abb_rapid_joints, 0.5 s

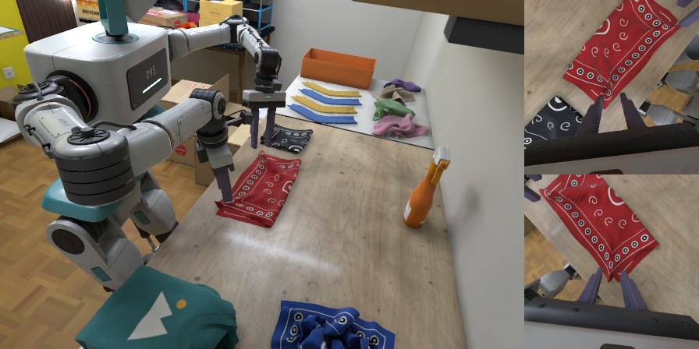R joints 103 42 -99 128 -89 73 -125, 368 -93 919, 12 18 -98, 51 -85 -9, 40. L joints 98 56 -96 118 98 -75 11, 412 170 918, 6 -24 -97, -78 -62 10, 40. Torso joints 325. Base. Camera 546 -755 1466, -11 81 -58, 98 19 9
T_ROB_R: MoveAbsJ [102.7,42.1,-98.9,127.5,-88.8,73.2,-125.1], vmax, fine, tool0;
T_ROB_R: g_MoveTo 40.2;
T_ROB_L: MoveAbsJ [98.5,56.1,-96.2,118.4,98.0,-74.7,10.9], vmax, fine, tool0;
T_ROB_L: g_MoveTo 40.2;
Set_torso [324.8];
Set_base [0.0,0.0,0.0];

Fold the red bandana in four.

T_ROB_R: MoveAbsJ [107.4,32.8,-96.6,117.0,-85.3,80.0,-112.1], vmax, fine, tool0;
T_ROB_L: MoveAbsJ [98.9,64.8,-90.9,125.5,98.9,-68.2,2.2], vmax, fine, tool0;
